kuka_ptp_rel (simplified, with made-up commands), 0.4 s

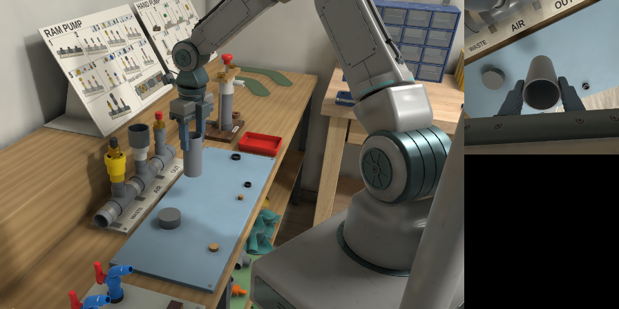R joints 17 40 30 99 -26 47 11, 585 43 947, 0 0 -100, 24 -97 0, 48. Torso joints 563. Base. Camera -204 589 1433, 67 -57 -48, -64 -77 4

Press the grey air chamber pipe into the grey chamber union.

PTP_REL {A1 0.50, A2 -3.38, A3 4.61, A4 -8.26, A5 2.44, A6 11.77, A7 -3.51}
GRIP(37.7)
SET_torso({t1 0.9})
